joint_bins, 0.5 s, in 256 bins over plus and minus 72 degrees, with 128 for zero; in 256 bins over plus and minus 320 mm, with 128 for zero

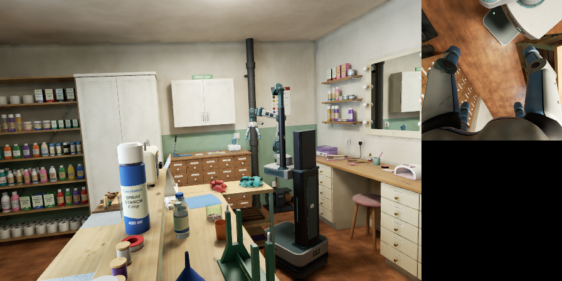R joints 32 -78 -13 93 0 100 -43, 374 93 325, 0 0 -100, 0 100 0, 160, tips 0 -93 158, 93 0 158, 0 93 158, -93 0 158. Torso joints 587. Base. Camera -1457 1769 564, 84 -53 -10, -54 -84 -6

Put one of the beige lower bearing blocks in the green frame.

128 128 128 128 128 128 128 255 128 128 128 128 128 128 128 128 128 128 128 128 128 187 135 154
